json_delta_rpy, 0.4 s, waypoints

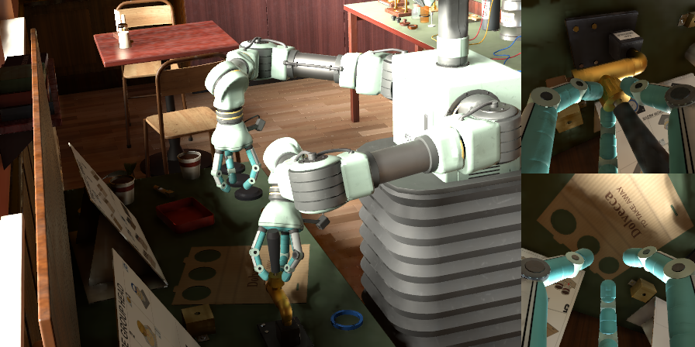R 471 -183 225, 0 0 -100, 0 100 0, 36, tips 0 -26 146, 23 13 147, -23 13 147. L 451 89 124, 25 42 -87, -52 82 24, 24, tips 0 23 145, 12 -8 142, -20 -11 146. Base. Camera 791 1542 952, -20 -91 -37, -97 24 -7

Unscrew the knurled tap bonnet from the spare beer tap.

{"right": {"position": {"x": 0.4, "y": 0.6, "z": -0.5}, "rotation": {"roll": -0.1, "pitch": 0.2, "yaw": -0.1}, "grip": 0.26, "thumb": {"thumb_x": 0.0, "thumb_y": 0.1, "thumb_z": -0.5}, "index": {"index_x": -0.2, "index_y": -0.4, "index_z": -0.3}, "middle": {"middle_x": 0.3, "middle_y": -0.4, "middle_z": -0.3}}, "left": {"position": {"x": 0.7, "y": 0.4, "z": -0.1}, "rotation": {"roll": 0.4, "pitch": -0.2, "yaw": -0.2}, "grip": 0.23, "thumb": {"thumb_x": 0.0, "thumb_y": 4.8, "thumb_z": 0.5}, "index": {"index_x": 4.4, "index_y": -2.6, "index_z": 0.3}, "middle": {"middle_x": -3.9, "middle_y": -2.2, "middle_z": 0.4}}, "base": {"forward": 0.7, "left": 0.3, "turn_left": 0.0}}
